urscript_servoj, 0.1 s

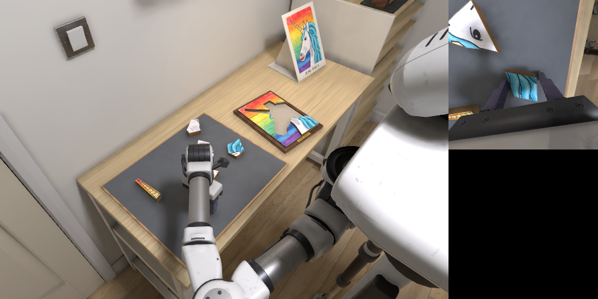R joints -87 89 90 132 91 91 37, 574 129 32, 0 0 -100, -99 -14 0, 64. Torso joints 530. Base. Camera 188 458 842, 45 -49 -74, -74 -67 0
servoj([-1.5188, 1.5482, 1.5756, 2.3007, 1.5907, 1.5844, 0.6441])
rq_move(108)
set_torso([0.530])
set_base([0.000, 0.000, 0.0000])

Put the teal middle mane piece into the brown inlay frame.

servoj([-1.5189, 1.5474, 1.5774, 2.3005, 1.5922, 1.5834, 0.6442])
rq_move(200)
